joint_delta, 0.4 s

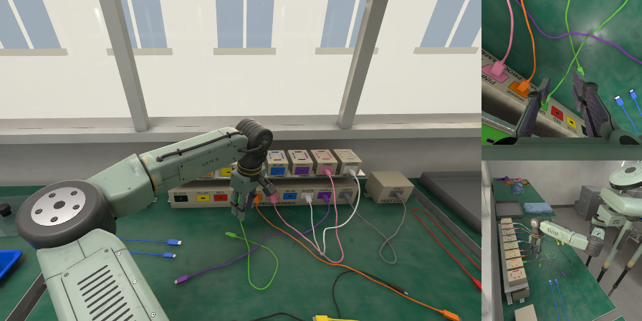R joints -67 103 85 105 -98 -91 -99, 714 130 93, 6 9 -99, -87 50 -1, 40. Torso joints 597. Base. Camera 242 22 568, 82 21 -54, 25 -97 0

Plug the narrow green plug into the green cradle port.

R457500513540479506264500
